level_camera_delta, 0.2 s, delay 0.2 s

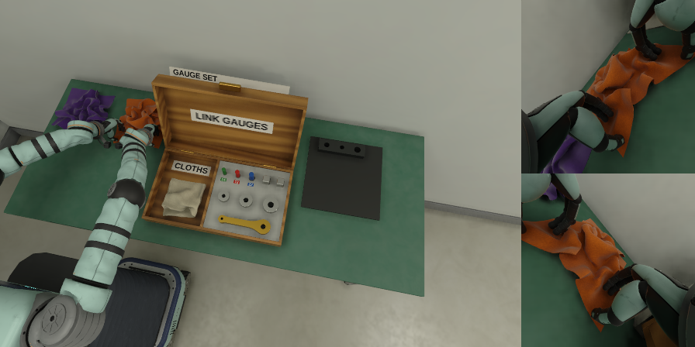R -432 1094 572, 0 100 0, 9 0 100, 34, tips 13 16 104, 18 62 105, 4 63 105. L -577 1093 595, 0 100 0, -29 0 -96, 34, tips 12 -16 104, 18 -62 105, 3 -63 105. Base. Camera 1107, 0 93 36, 100 0 0

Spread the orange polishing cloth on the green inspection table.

R500501502500500500491t500505500i500496500m500496500 L501501501500500500490t500495500i500505500m500504500 B500500500
